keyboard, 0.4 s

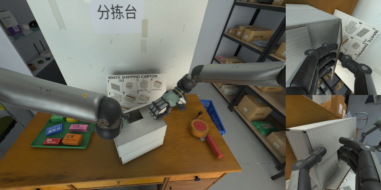R 69 493 420, -67 64 -37, -61 -76 -23, 30, tips 0 -25 144, 23 21 146, 0 22 147, -23 22 147. L -107 476 398, -2 67 74, -34 -70 63, 0, tips 0 17 144, 23 1 145, 0 0 145, -23 0 145. Base. Head -11 40. Camera 719, 0 65 76, 100 0 0

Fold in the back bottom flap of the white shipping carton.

R> d1 z16 L> d5 f9 s8 k7 l4 thumb 0 12 4 index 0 -4 2 middle 0 -5 2 ring 0 -4 2
